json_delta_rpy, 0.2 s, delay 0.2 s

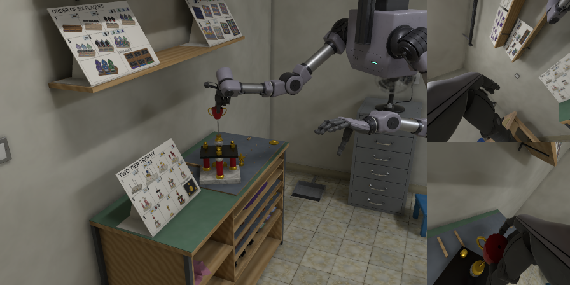R 622 -376 372, 13 -3 -99, -34 -94 -1, 33, tips 15 14 112, 24 78 113, 5 45 63, -12 43 55, -28 41 51. L 420 286 427, 76 4 -65, -65 20 -73, 96, tips 15 12 123, 26 -105 124, 5 -106 125, -16 -106 122, -40 -102 103. Base. Camera 1173 1404 975, -26 -89 -38, -95 30 -4

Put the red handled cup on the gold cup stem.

{"right": {"position": {"x": 0.2, "y": -0.1, "z": -8.9}, "rotation": {"roll": -0.5, "pitch": 0.0, "yaw": 0.5}, "grip": 0.18}}
